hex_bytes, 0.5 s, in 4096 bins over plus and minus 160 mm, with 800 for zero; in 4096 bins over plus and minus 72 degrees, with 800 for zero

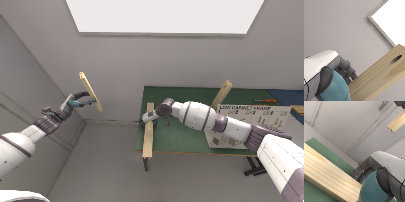R -19 717 443, 1 99 12, -100 1 5, 54, tips 22 22 153, 34 96 154, 9 96 154. L -385 479 497, 85 15 50, 50 1 -86, 54, tips 22 -20 153, 33 -94 155, 9 -95 155. Base. Head 2 46. Camera 1539, 0 72 70, 100 0 0

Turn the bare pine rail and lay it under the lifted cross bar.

7F87F77D580080080081E7EE6A58428168BB81980A8AB8247FB80B817800800800AC5800800800800800800800800800800800800800800
